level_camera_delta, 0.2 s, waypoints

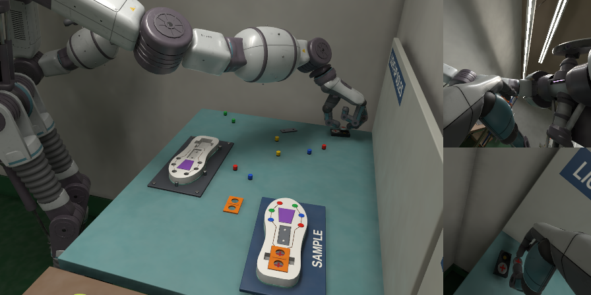R 381 492 1029, 2 100 -4, 96 -3 -29, 8, tips 24 37 133, 27 75 136, 9 56 78. L -436 180 1164, -78 -1 -63, -52 57 64, 119, tips 21 13 152, 30 -130 154, 6 -130 154. Base. Camera 525, 1 48 88, 100 -1 0

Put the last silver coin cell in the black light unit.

R512513509499500498492t501506498i501494497m500500500 L500500500500500500500 B500500500
